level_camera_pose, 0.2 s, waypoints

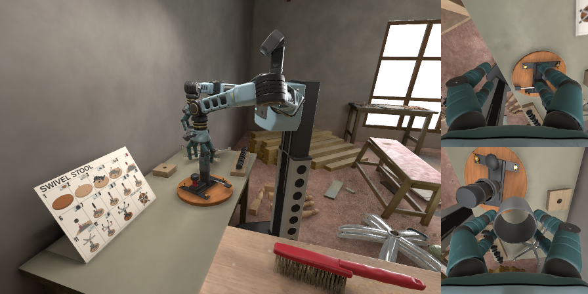R -148 313 1179, -1 100 0, -91 -1 41, 56, tips 19 -35 131, 19 38 131, -19 37 131, -19 -35 131. L -79 366 873, 1 100 0, -77 0 63, 75, tips 19 46 131, 19 -45 131, -19 -46 132, -19 45 131. Base. Camera 670, 1 34 94, 100 -2 0
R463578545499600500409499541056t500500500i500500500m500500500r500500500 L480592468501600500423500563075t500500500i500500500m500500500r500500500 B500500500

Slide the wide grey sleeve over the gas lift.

R474569533500600500409500541042t500507500i500489499m500491499r500509499 L480592468500600500423500563075i500499500m500499500r500501500
